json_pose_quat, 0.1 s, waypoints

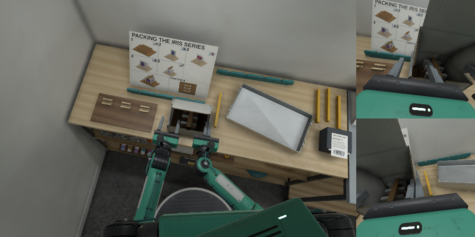R 519 -45 133, 96 -22 -20, -22 -98 0, 2. L 543 128 136, 94 -24 -22, -25 -97 -2, 64. Base. Camera 163 126 1270, 33 -3 -94, -4 -100 2
{"right": {"position": [0.519, -0.045, 0.133], "rotation": [0.070, 0.770, -0.086, 0.628], "gripper": 0.002}, "left": {"position": [0.543, 0.128, 0.136], "rotation": [0.073, 0.774, -0.105, 0.620], "gripper": 0.064}, "base": [0.000, 0.000, 0.000]}

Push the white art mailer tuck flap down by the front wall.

{"right": {"position": [0.519, -0.044, 0.133], "rotation": [0.069, 0.771, -0.087, 0.627], "gripper": 0.000}, "left": {"position": [0.518, 0.134, 0.174], "rotation": [0.109, 0.800, -0.182, 0.562]}, "base": [0.001, 0.000, 0.000]}
